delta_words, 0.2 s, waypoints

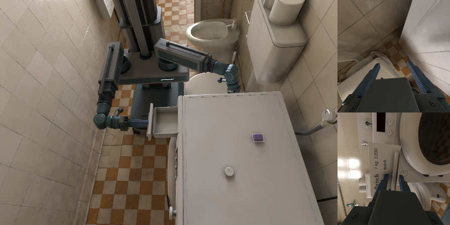R -215 871 453, 98 18 -3, -18 98 1, 30. L 298 1059 688, 22 97 -14, -52 0 -85, 80. Camera 1638, -10 86 51, 99 12 0

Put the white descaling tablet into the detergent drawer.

R left 9 up 1 tipaway 0 L right 0
